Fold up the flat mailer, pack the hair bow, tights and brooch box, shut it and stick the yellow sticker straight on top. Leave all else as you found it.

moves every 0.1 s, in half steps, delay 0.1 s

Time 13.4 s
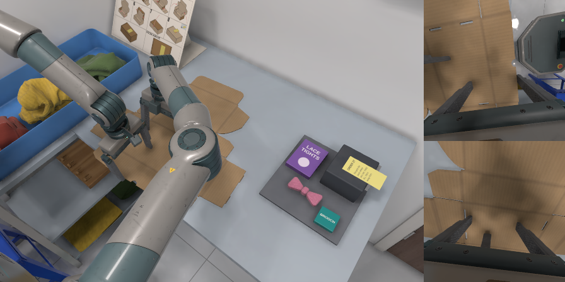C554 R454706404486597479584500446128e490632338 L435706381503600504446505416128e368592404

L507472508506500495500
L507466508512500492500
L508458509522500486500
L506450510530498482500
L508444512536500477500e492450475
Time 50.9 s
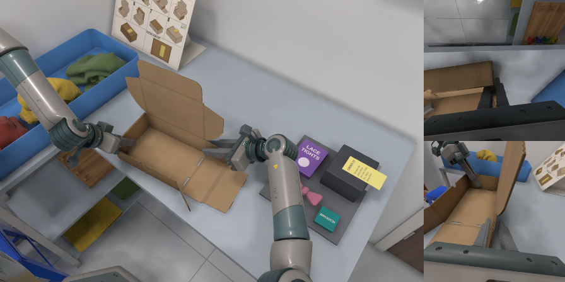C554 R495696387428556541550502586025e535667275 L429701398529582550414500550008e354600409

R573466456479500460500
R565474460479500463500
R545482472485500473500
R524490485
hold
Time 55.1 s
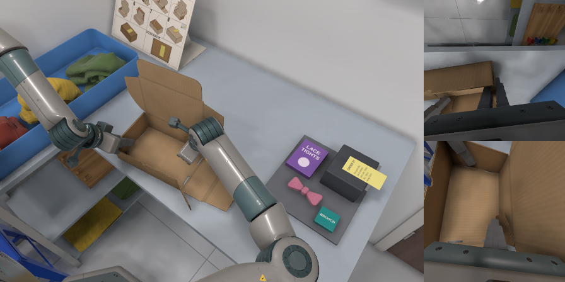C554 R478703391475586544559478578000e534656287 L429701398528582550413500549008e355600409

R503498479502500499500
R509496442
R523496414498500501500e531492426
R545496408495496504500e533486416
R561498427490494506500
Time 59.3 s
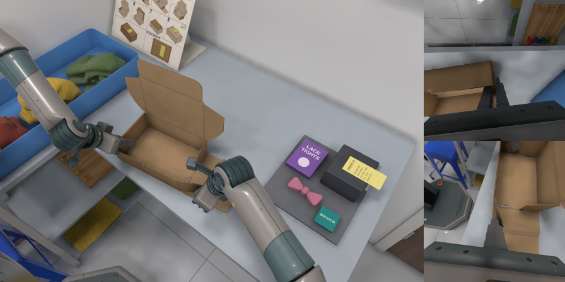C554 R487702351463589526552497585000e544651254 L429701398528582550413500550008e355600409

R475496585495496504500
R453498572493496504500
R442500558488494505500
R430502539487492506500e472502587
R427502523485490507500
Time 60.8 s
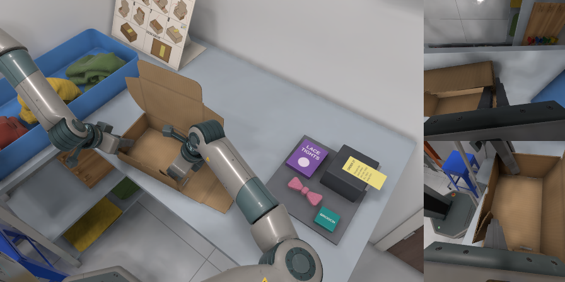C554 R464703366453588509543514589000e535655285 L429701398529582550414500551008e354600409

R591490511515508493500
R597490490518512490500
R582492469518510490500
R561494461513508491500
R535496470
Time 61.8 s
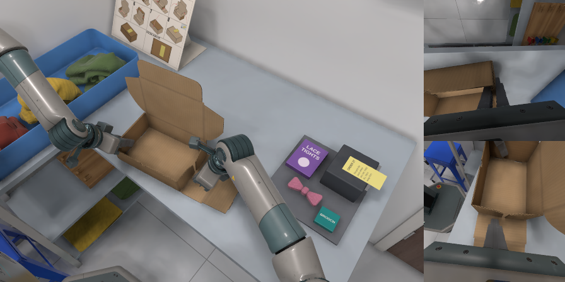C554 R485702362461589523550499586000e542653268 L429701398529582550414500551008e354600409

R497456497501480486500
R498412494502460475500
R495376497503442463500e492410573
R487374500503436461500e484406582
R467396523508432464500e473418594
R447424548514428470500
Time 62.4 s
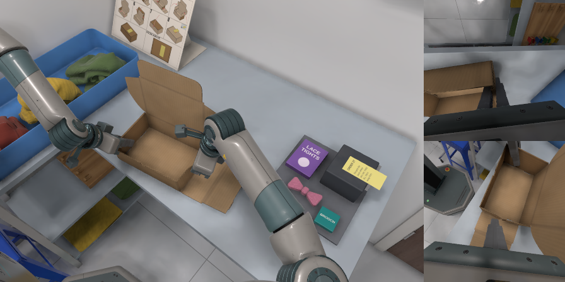C554 R485685362471595516524491597000e541641277 L429701398529582550414500550008e355600410

R425456572517426477500
R413476588520426483500
R404486593519426486500
R402488598521426487500
R399488597522424486500
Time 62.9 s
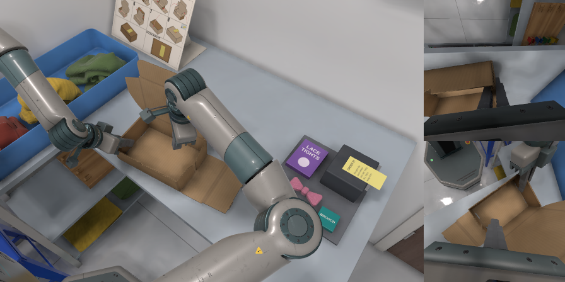C554 R470675376480597515469480593000e531633300 L429701398529582550414500551008e355600410

R402490598524426488500
R399494597522430489500
R399500595522438492500
R400514586519454497500
R407526572515472503500
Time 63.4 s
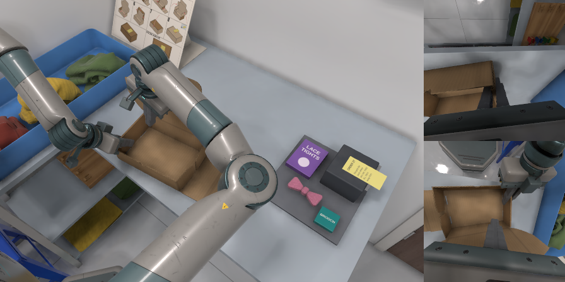C554 R449674398479596518425473560000e514631321 L429701398529582550414500550008e355600410

R419534559511488506500
R436536545508496506500
R473538521505500506500
R507542496
R522544486
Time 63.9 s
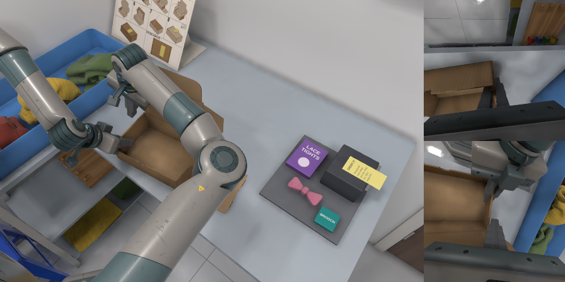C554 R433681410475594522418467547000e502636331 L428701398529582550414500551008e355600409

R516544488
R505550496
R500554497
R500552497
R500552497
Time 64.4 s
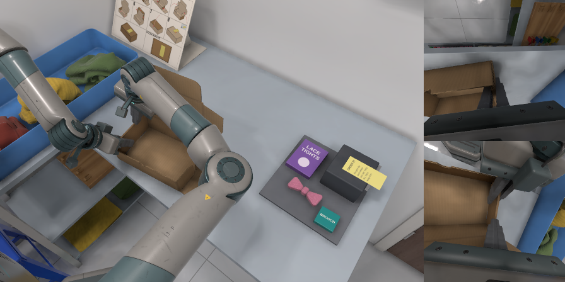C554 R435687409473593524419464547000e505642328 L428701398529582550414500551009e354600410

hold
hold
L500498500500500500507
hold
hold
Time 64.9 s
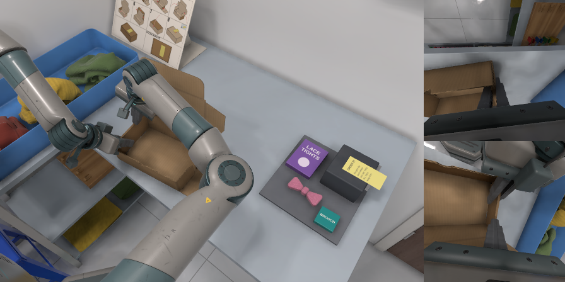C554 R436688409471593524420463546000e506643327 L429701398529582550414500551009e354600410

L500498500500500500507
hold
hold
hold
hold
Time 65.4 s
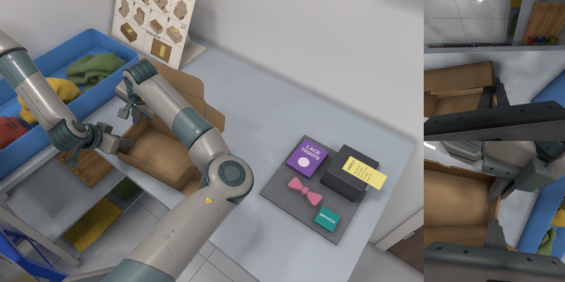C554 R436688409471593524420463547000e506643327 L429701398529582550414500550010e355600410

hold
hold
hold
hold
hold
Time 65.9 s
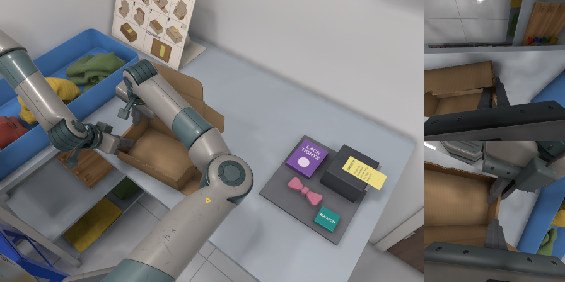C554 R436688409471593524420463547000e506643327 L428701398529582550414500550010e354600410

R499552498
R499558498
hold
hold
hold
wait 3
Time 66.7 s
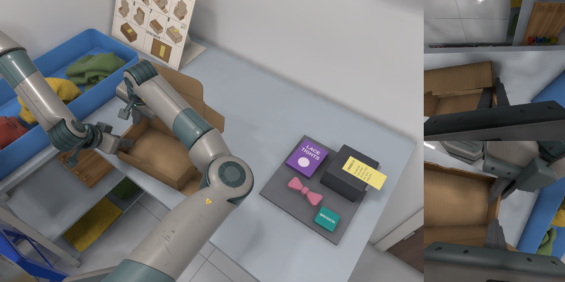C554 R436688409471592524420462546000e506643327 L428701398529582550414500551010e354600410

hold
R499504498 L500498500500500500490
R505452493
R532422473488498489500
R569402446482496489500
R609428415481496487500 L496498493
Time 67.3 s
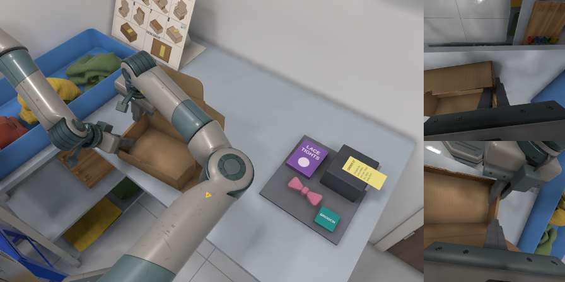C554 R438681407474594520418467548000e506639328 L429701398529582550414500551009e354600410

R635462400484498487500 L498500494500500500500
R653488392488500486500
R657498391488500486500 L499500498
R657502388490500485500
R654502388490500485500
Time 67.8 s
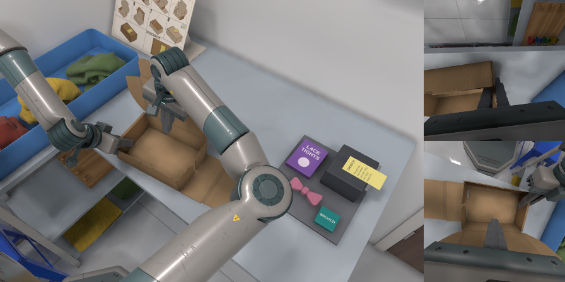C554 R467675387483598510415480550000e521631313 L428701398529582550414500551009e354600410

R657504388490500485500
R656506390490500485500
R653518389491500487500
R646530393492500491500
R634548401493500492500
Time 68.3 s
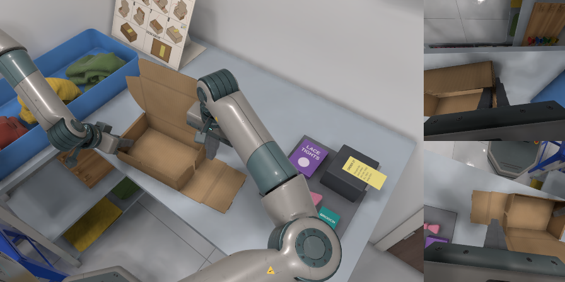C554 R500677364493600505414491550000e537630288 L428701398529582550414500551009e354600410

R614560415e532526399
R578576438496500495500e520530428
R547584462
R517584483
R503572495
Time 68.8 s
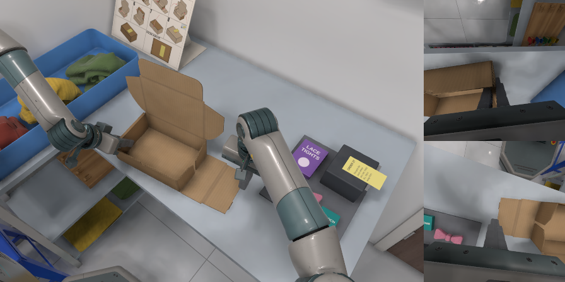C554 R520691349495600502414495550000e544636267 L428701398529582550414500550009e354600410

R499546498
R497522500
hold
hold
L499500498
R499502498
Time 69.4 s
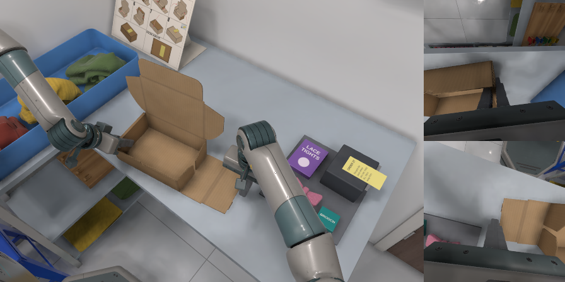C554 R520699349496600502414495551000e544641266 L428701398529582550414500551009e354600410

R494520500
R493538501
R493548501
R496542501
R497526500
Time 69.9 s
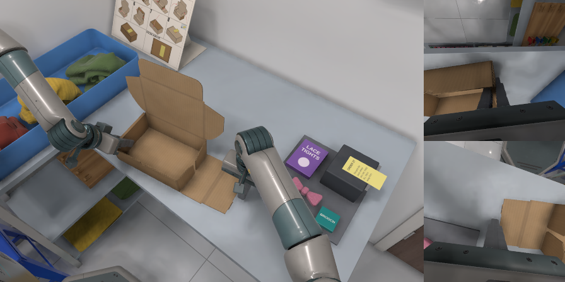C554 R519705349496600502414495551000e544644266 L428701398529582550414500550009e354600410

R494512500
R488506505
R479504510
R477504510
hold
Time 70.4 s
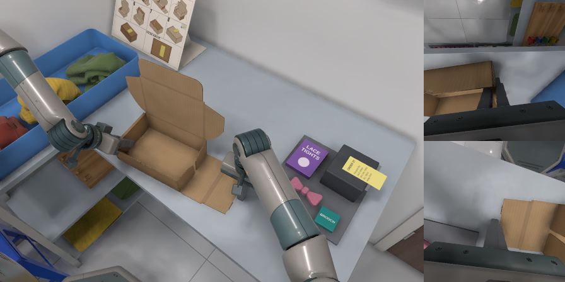C554 R519707350497600502414496551000e543645266 L428701397529582550414500550009e354600410

R485498505
R488490505
R488484505
R490478503
R490476503505500509500
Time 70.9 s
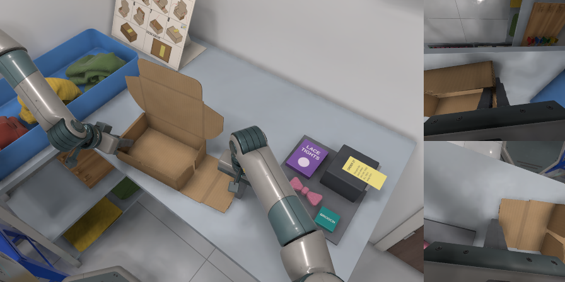C554 R517706351497600501414496551000e543645268 L428701398529582550414500550009e354600410

R488474505509500513500
R487474506513500521500
R482474507515500524500
R479474510515500524500
R475474511514498522500
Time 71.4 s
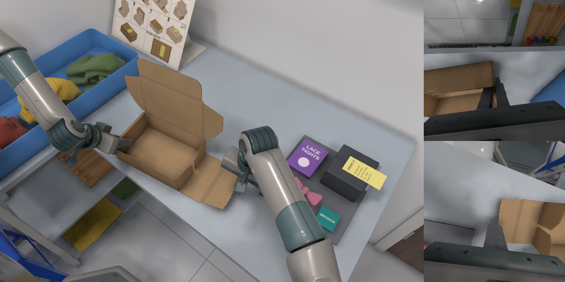C554 R516701351486599508415484550000e544644264 L428701398529582550414500550009e354600410

R469472516513498521500
R462472520513498521500
R453470525515500524500
R447470527516500528500
R440468531517498532500
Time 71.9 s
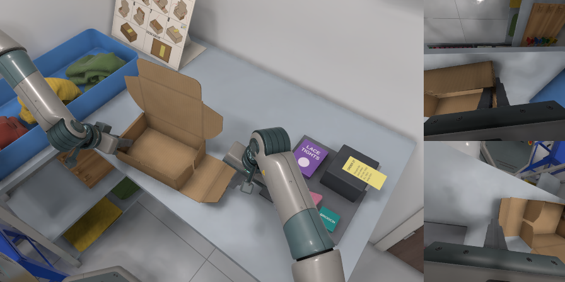C554 R511694354472594517419467548000e544645261 L427701398529582550413500550009e354600410

R440470531516498531500
R454480524511498522500
R474490512508500512500e500502500
R490494503e500500500
Re500498500
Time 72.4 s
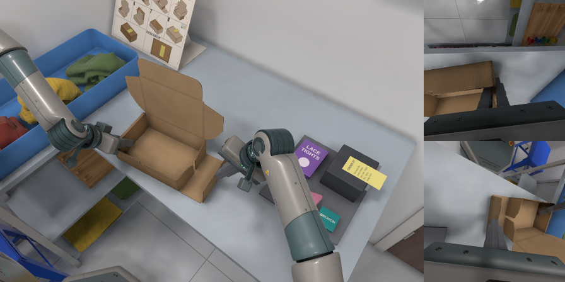C554 R502690359457587525425450544000e544647260 L428701398529582550414500550009e354600410

hold
R496498501501500502540
R488500505506500510540
R479502510511500519540
R459498522515500527530
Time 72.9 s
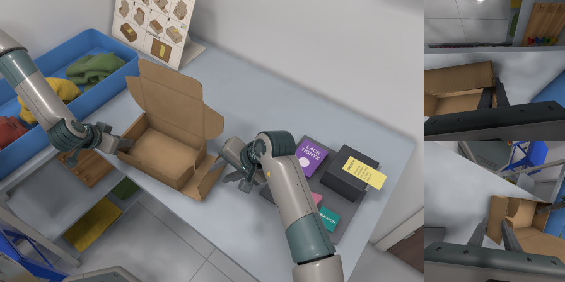C554 R502689360454585527427447543053e544647259 L428701398529582550414500550009e354600410

R441492532516500528500
R427488541517500525500
R426492540511500519500
R433496536504500507500
R442498531498500494500
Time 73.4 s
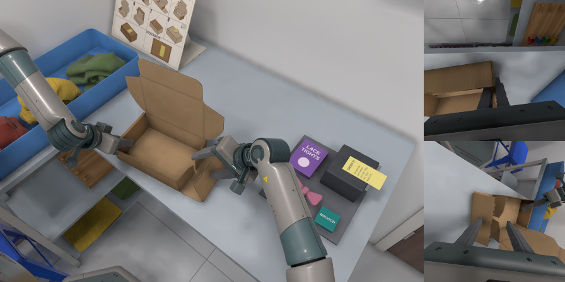C554 R490688367440573535437431537070e543654260 L428701398529582550414500550009e354600410

R448502529493500485500
R453504525490500482500e491474563
R467506517491500487500e492480549
R481502509
hold
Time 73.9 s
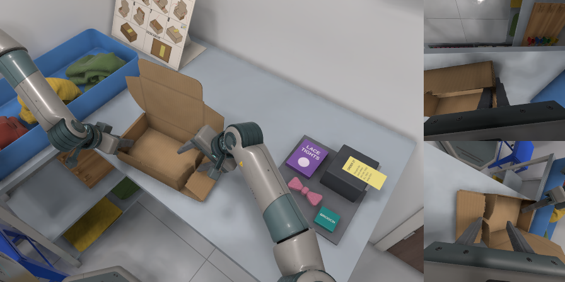C554 R480689372448580530431439540070e541652271 L428701398529582550414500550009e354600410

hold
hold
hold
hold
hold
R524488485503500503535
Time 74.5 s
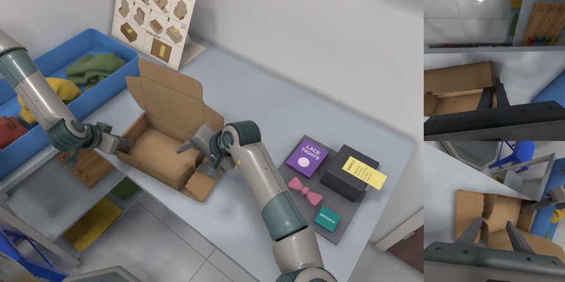C554 R480689372448580530431440540070e541651272 L428701398529582550414500550009e354600410

R549480471505500506500
R571480457508500512500
R576490453507500515500
R570508458509500516500
R555522466509500513500
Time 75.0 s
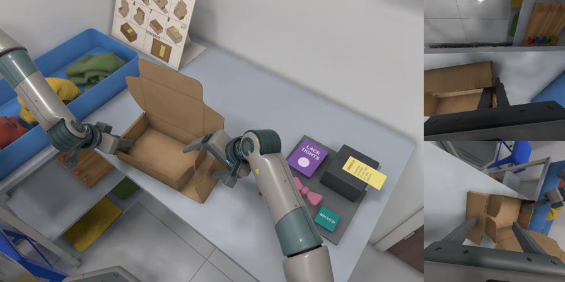C554 R490687366444576533434435538105e543652262 L428701398529582550414500550009e354600410

R530532482509500513500
R506536495506500510500
R490532503504500507500
R482522507
hold
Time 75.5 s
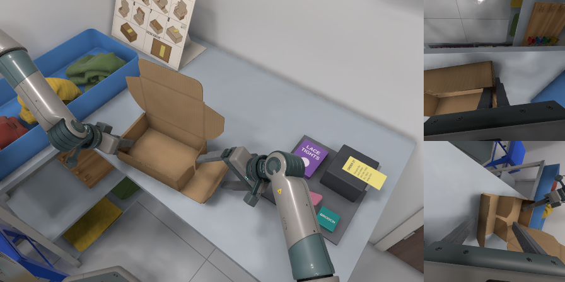C554 R497693363437568537441427534105e543658254 L428701397529582550414500551009e354600410

R491504502
hold
hold
hold
R490496506
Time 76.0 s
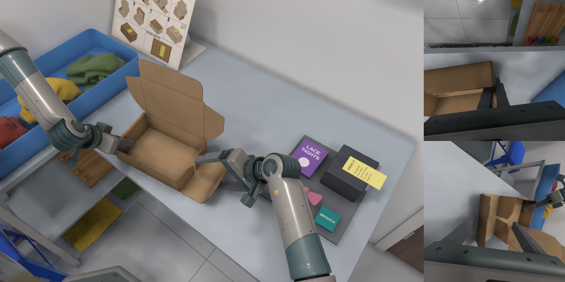C554 R495695363436568537441427534105e543659254 L428701398529582550414500551009e354600410

R482496510
R482488510
R487478506
R488462505
R485450505e505474515
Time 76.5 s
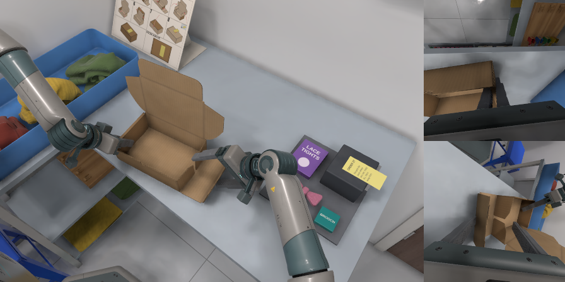C554 R493693365437568537441427534106e542659256 L428701398529582550414500550009e354600410

R479442510e503476521
R472442514e501478528
R463448519e499482533
R460458521e497486534
R469472516
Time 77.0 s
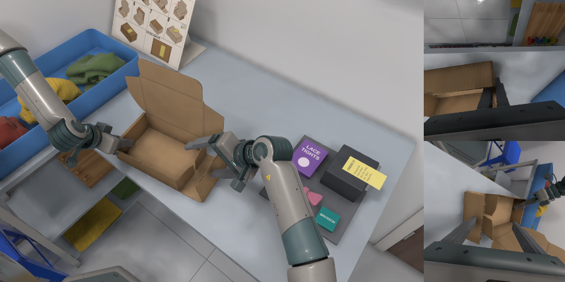C554 R488682368437568537441427534105e543654260 L428701398529582550414500550009e354600410

hold
hold
hold
R513514491494500490500
R530528480488500476500
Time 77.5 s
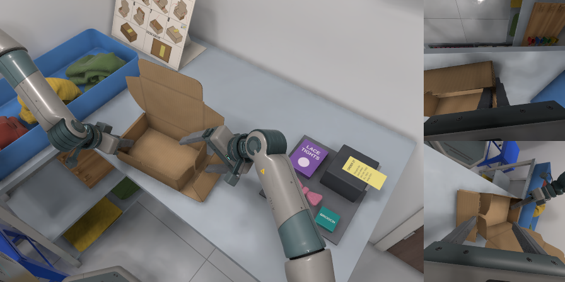C554 R485680369437568537441427534105e543652263 L428701398529582550414500550009e354600410

R550542470481500466500
R562546462479500463500
R565554460477500461500
R562560462477500461500
R548558470477500461500
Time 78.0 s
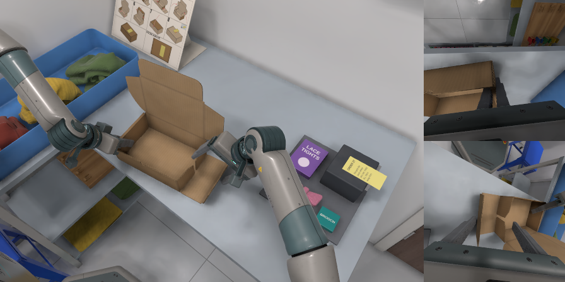C554 R497689363455586526426448543105e544648263 L428701398529582550414500550009e354600410

R530548480480500464500
R515528490486500475500
R506512495
hold
R499498498499500498500
